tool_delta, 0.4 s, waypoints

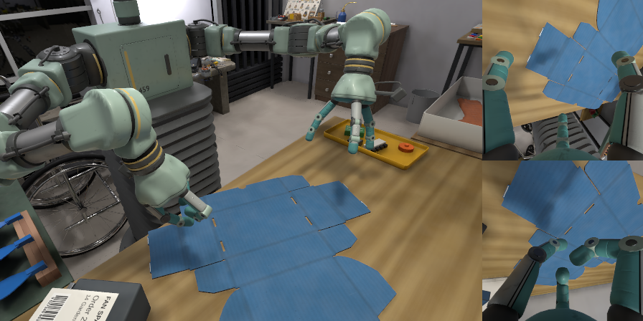R -118 389 388, 26 96 12, 84 -29 47, 10, tips 0 0 147, 16 10 108, -17 10 108. L 217 338 563, -17 91 -37, -10 -39 -92, 142, tips 0 82 147, 71 -41 147, -71 -41 147. Base. Camera 485, -3 56 83, 100 5 0

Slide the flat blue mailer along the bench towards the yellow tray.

R392486530473492525501i500500500m500500500 L514595544455502432500 B500500500
